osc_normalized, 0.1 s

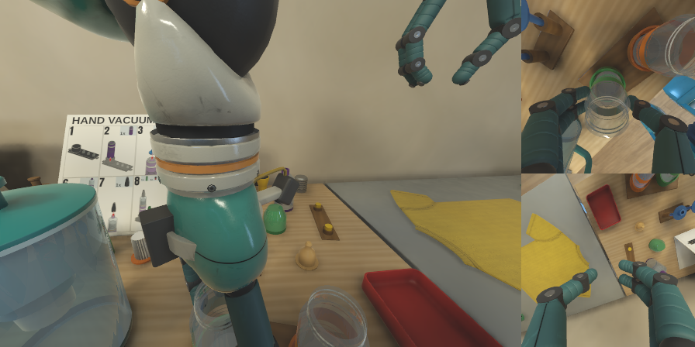R 449 -282 1108, 1 0 -100, 36 93 0, 30, tips 0 -24 145, 12 23 147, -12 23 147. L 310 16 875, 2 3 -100, -85 -53 -3, 49, tips 0 33 145, 12 -33 147, -12 -33 147. Base. Head -5 21. Camera 200 -9 1063, 93 -9 -35, -10 -100 0

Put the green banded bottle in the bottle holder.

[0.000, 0.000, 0.000, 0.000, 0.000, 0.000, 0.53, 0.000, 0.000, 0.000, 0.000, 0.000, 0.000, 0.000, 0.000, 0.000, -0.001, 0.000, -0.008, 0.000, 0.000, 0.000, 0.46, 0.000, 0.000, 0.000, 0.000, 0.000, 0.000, 0.000, 0.000, 0.000, 0.000, 0.000, 0.000, 0.000, 0.000]
